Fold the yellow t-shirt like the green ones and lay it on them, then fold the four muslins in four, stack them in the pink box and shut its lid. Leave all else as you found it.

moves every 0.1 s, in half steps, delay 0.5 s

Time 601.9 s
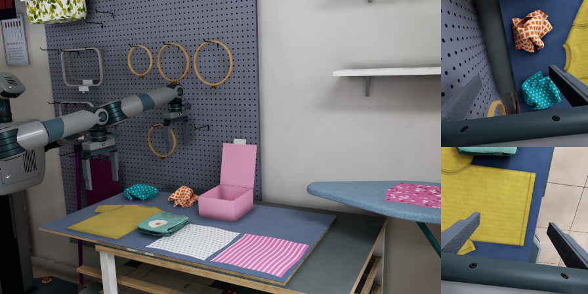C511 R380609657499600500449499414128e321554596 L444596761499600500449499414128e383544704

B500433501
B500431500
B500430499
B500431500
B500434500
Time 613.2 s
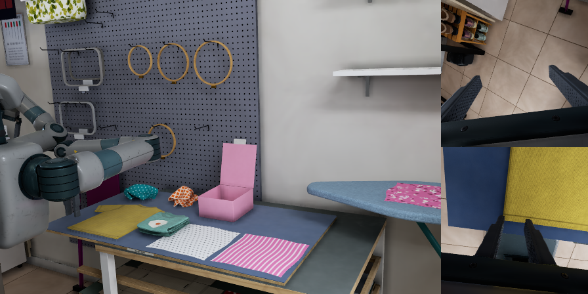C511 R345643666500600500587500451038e427573647 L235576754463590523593537505128e317568706

L539424511532500538500e459578505
L554428515530504540500e460584500
L571436518530508540500e457584498
L589448521528512540500e454584496
L606462528534516535500e448586494
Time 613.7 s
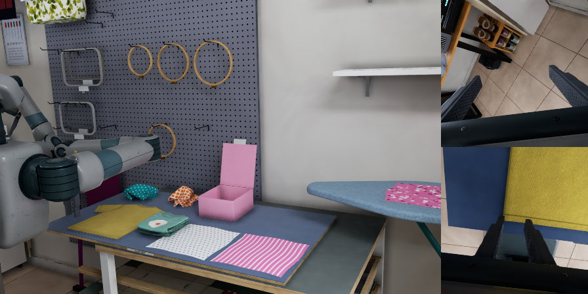C511 R345642666500600500587500451038e427573647 L232561755442574534582553524128e311581708

L609476538543520522500e442582492
L596488541554522500500e440568493
L576494541560522479500e444550496
L559496538560520462500e450536498
L549496534558520451500e451528499
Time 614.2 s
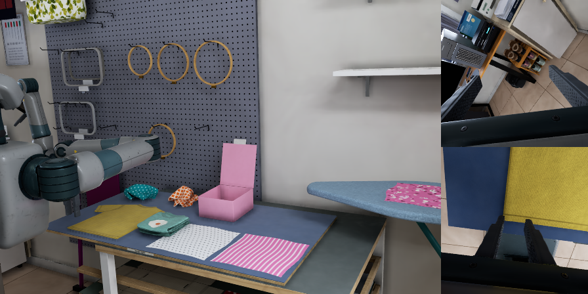C511 R345642666500600500587500451038e427573647 L242548758427548548566566535128e303596708

L546494529556522444500e453520500
L547494524554522440500e454520498
L549494521551524438500e454518498
L554494515546524434500e454518498
L557496510541526434500e452516497
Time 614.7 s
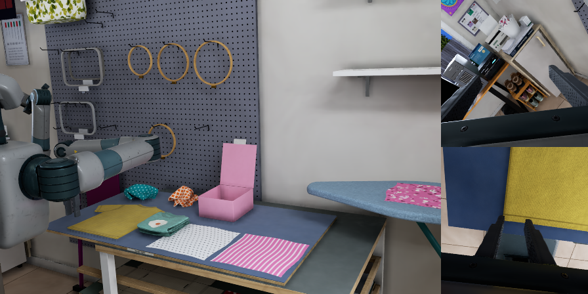C511 R345642666500600500587500451038e427573647 L259545766433527569570553548128e292609707

L560496502537526433500e452516497
L564498497533526432500e454514496
L568500493527528433500e454514496
L569502487521528431500e454514496
L570506482517530430500e455512494
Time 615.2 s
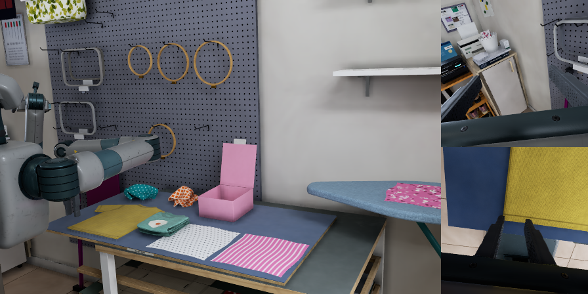C511 R345642666500600500587500451038e427573647 L268545772453521586588504547128e283612707

L573508475511530431500e455510494
L581514470506532435500e453510493
L601518468498536442500e454502496
L635528468488546462500e456490500
L673538478481556499500e466468510
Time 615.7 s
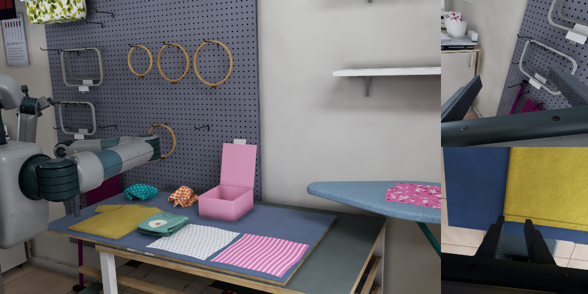C511 R345642666500600500587500451038e427573647 L280545772478517596585456527128e274615707

L693550491479562539500e480448517
L693560501481564570500e493436522
L679572503484564585500e501430523
L658580502488562588500e499428522
L634588500489560586500e500430520
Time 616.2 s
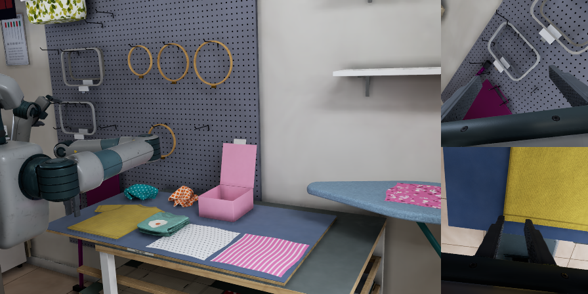C511 R345642666500600500587500451038e427573647 L297548768506517598564424509128e265616706

L610594499488558583500e500432517
L588596498487556578500e499432514
L567596500487554572500e496434512
L549594501486550567500e497436510
L532594501484546563500e498438509
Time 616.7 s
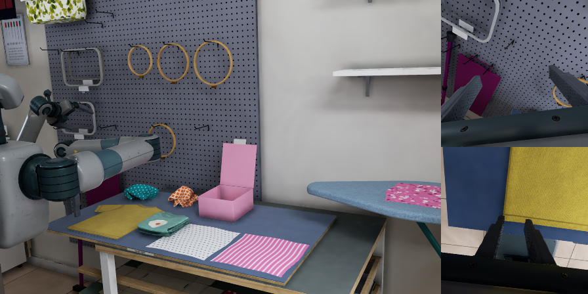C511 R345642666500600500587500451038e427572647 L333560768533537587587453487128e263604710

L517588500483542557500e495442506
L507584498480538550500e494440505
L503578490479532542500e495446504
L503574475473526533500e500452503
L509570454469516525500e508454503
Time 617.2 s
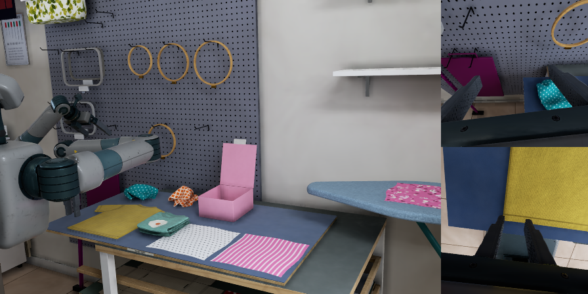C511 R345642666500600500587500451038e427573647 L350579768536563569590497456128e263591712

L513564435465506517500e515456503
L517560420463496513500
L517552413463490510500
L515548409463486510500
L510542413466484510500
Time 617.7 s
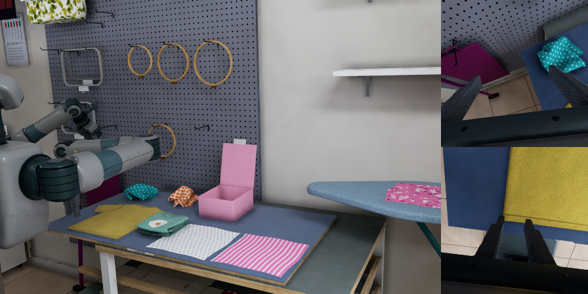C511 R345642666500600500587500451038e427573647 L353595767527581552574517435128e262580714

Re503502500 L504536416467482511500e513440499
L499532420470482510500e504426498
L493524428472482511500e504430498
L490522433474482511500e511460498
L491518441477484511500e516474499
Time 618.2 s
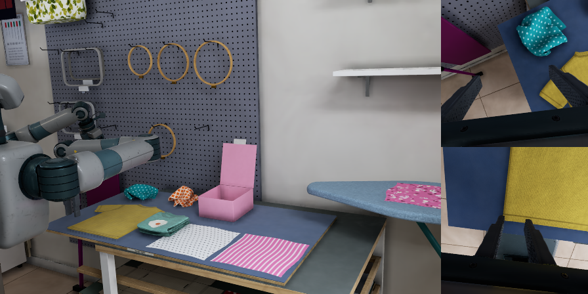C511 R345642666500600500587500451038e427572647 L355607753519593531573508432128e266575714

L491516448482484511500e516480499
L492512454483486510500e511482498
L491508461486488509500e511484498
L492506467488490509500e511486498
L495504474491492506500e513488499
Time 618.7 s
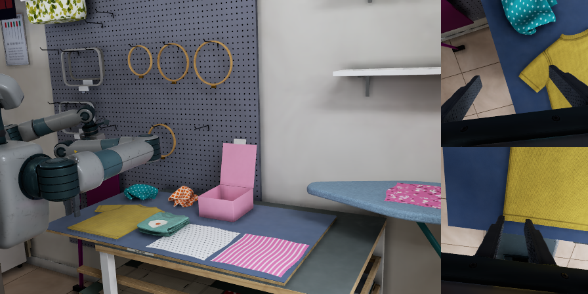C511 R345642666500600500587500451038e427573647 L356614739510599514580500440128e268566714

L495502479494494505500
L496502485495496504500
hold
L499500494499498502500
hold
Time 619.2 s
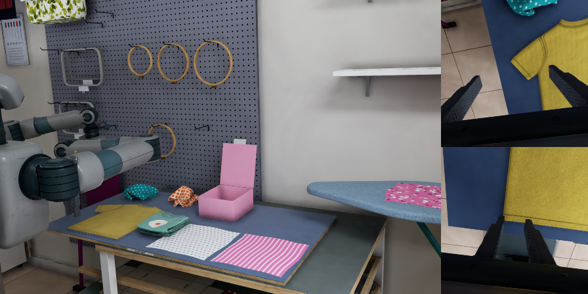C511 R345642666500600500587500451038e427573647 L354617731503600503586499448128e270562714

hold
hold
R500504497 L505514494500500500486
R500510497 L509532492500500500466
R501516498 L512554487
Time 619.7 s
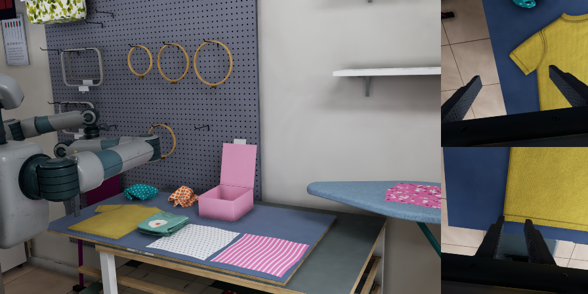C511 R345642666500600500587500451038e427573647 L353618728500600500587500451128e270561714

R501520498 L513568485500500500476
R501524498502498501500 L515578483
R501526498 L516584485501500498477
R501528498 L513588485
R501528498 L512592487501500498493e510548503
R500528497e501518498 L510590490e512544501
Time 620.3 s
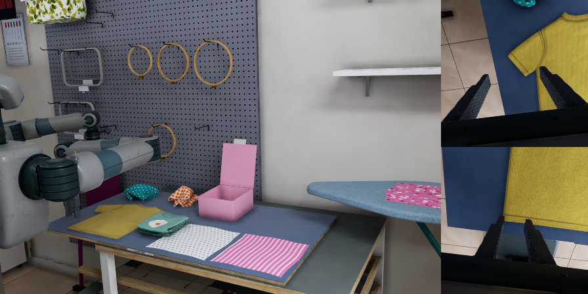C511 R345644666500600500587500451038e427574647 L354622727500600500587500451094e271563714

R498526499e497514500 L508586493
R500522497 L506576495500500500500
R500520497 L504564495
R501512498 L504542495
hold
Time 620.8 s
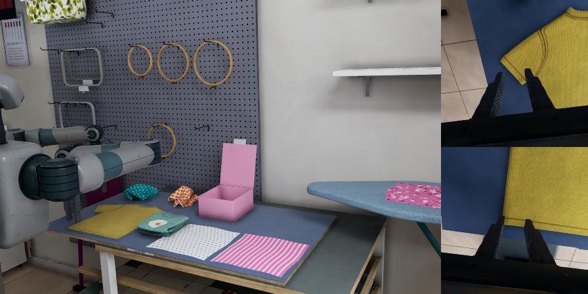C511 R345649666500600500587500451038e427577647 L357638725500600500587500451039e272572714

hold
hold
hold
hold
R501500498 L500500497
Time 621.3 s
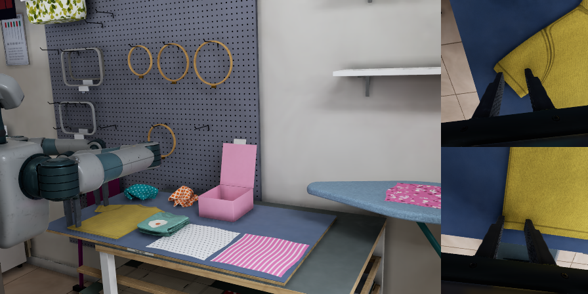C511 R345654666500600500587500452038e427579647 L358653724500600500587500451039e274579714

R500502497 L500502497
R500504497 L500506497
R500506497 L501506498
R501506498 L501506498
R501506498 L501506498
R501506498 L501506498
R500506497 L501506498
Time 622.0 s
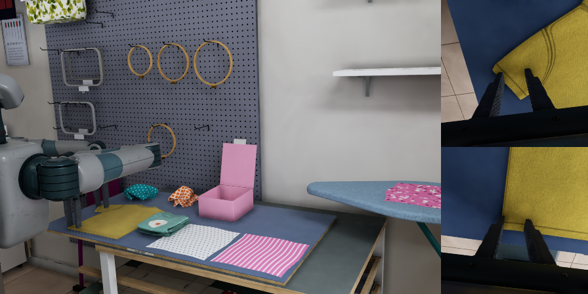C511 R345654666500600500587500451038e427580647 L358654724500600500587500451039e274580714

R501506498 L501508498
R501506498
hold
L501506498
hold
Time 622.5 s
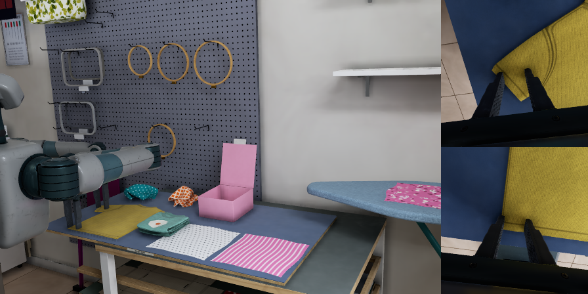C511 R345655666500600500587500451038e427581647 L358656724500600500587500451039e274581714

hold
hold
R501506498500500500495 L501506498500500500495
R501504498 L501504498
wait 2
R498504499502500501494 L500504497500500500494
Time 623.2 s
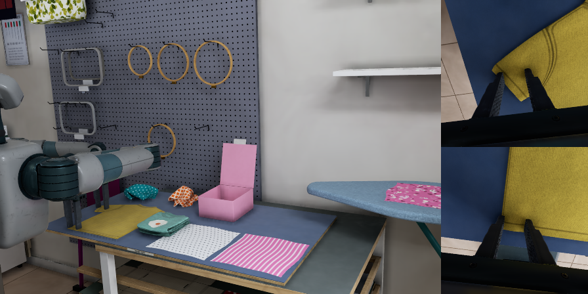C511 R345656666500600500587500451038e427581647 L358656724500600500587500451039e274581714

hold
hold
hold
R498502499502500501495 L500504497500500500495
hold
R500504497
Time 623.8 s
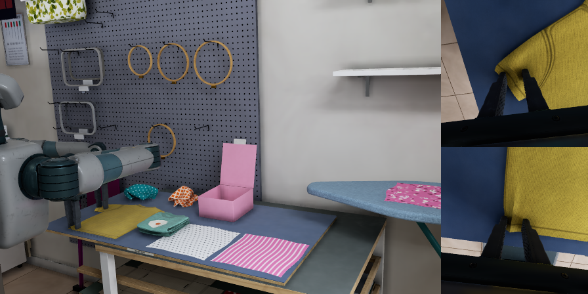C511 R345656666500600500587500451028e427581647 L358656724500600500587500451029e274581714

hold
R500504497500500500495 L498504499500500500494
hold
hold
hold
R498504499500500503495 L500504497500500500495
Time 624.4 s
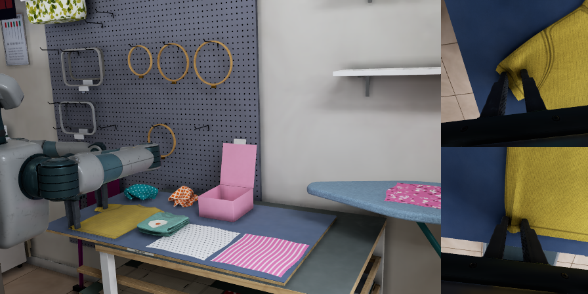C511 R345656666500600500587500451024e427581647 L358656724500600500587500451025e274581714

hold
hold
hold
R498502499500500500495 L500504497500500500495
hold
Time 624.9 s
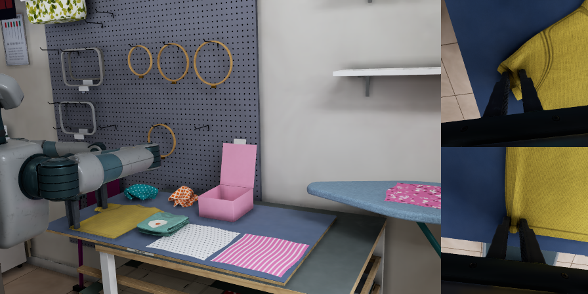C511 R345656666501600500587500451019e427581647 L358656724500600500587500451019e274581714

R500504497
hold
R501504498502500501497 L500504497500500500497
L498504499500500500497
L498506499500500500497
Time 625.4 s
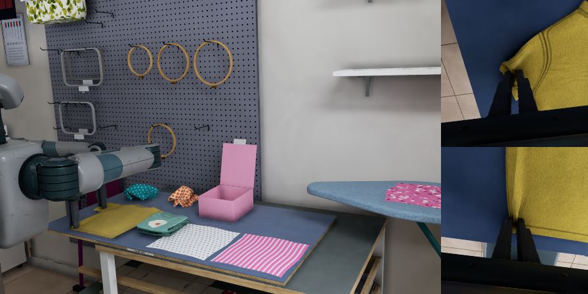C511 R345656666500600500587500451010e427581647 L358656724500600500587500451011e274581714

hold
L500504497
hold
hold
hold
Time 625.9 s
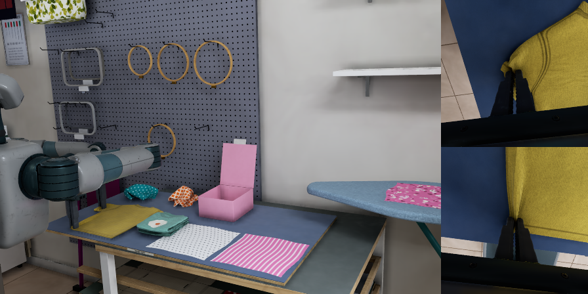C511 R345656666500600500587500451005e427581647 L358656724500600500587500451006e274581714

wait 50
R496498502 L496500502
R490494503 L489496504
R484492508 L484492508
R480490510500500500500 L477490511
R476488512 L475488514
R473490513 L472488514
R472490514 L471488516
